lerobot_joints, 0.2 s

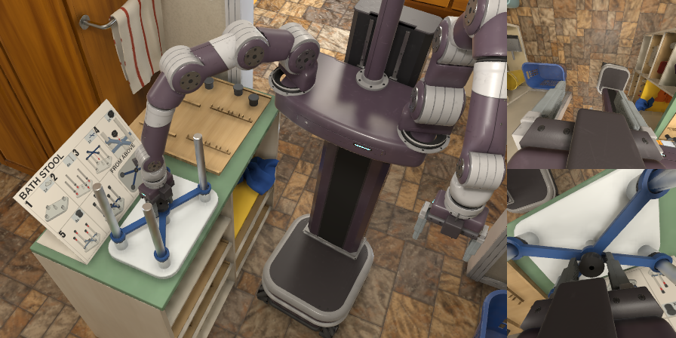R joints 30 68 15 78 0 19 -115, 441 -405 909, 1 -1 -100, 100 -8 1, 52. L joints 25 -4 30 111 -3 40 -22, 343 325 1222, 4 5 -100, 1 -100 -5, 94. Torso joints 906. Base. Camera 961 235 2051, -54 -33 -78, -53 85 1
{"right_j1.pos": 29.5, "right_j2.pos": 67.8, "right_j3.pos": 14.6, "right_j4.pos": 77.8, "right_j5.pos": -0.1, "right_j6.pos": 18.9, "right_j7.pos": -115.0, "right_grip.pos": 55, "left_j1.pos": 24.6, "left_j2.pos": -4.3, "left_j3.pos": 29.6, "left_j4.pos": 111.0, "left_j5.pos": -2.7, "left_j6.pos": 40.4, "left_j7.pos": -21.9, "left_grip.pos": 100, "t1.pos": 906.3, "forward.pos": 0.0, "left.pos": 0.0, "turn_left.pos": 0.0}

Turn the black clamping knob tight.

{"right_j1.pos": 29.8, "right_j2.pos": 67.8, "right_j3.pos": 14.9, "right_j4.pos": 77.3, "right_j5.pos": 1.1, "right_j6.pos": 19.3, "right_j7.pos": -144.8, "right_grip.pos": 55, "left_j1.pos": 24.7, "left_j2.pos": -4.3, "left_j3.pos": 29.6, "left_j4.pos": 111.0, "left_j5.pos": -2.7, "left_j6.pos": 40.4, "left_j7.pos": -21.9, "left_grip.pos": 100, "t1.pos": 906.3, "forward.pos": 0.0, "left.pos": 0.0, "turn_left.pos": 0.0}
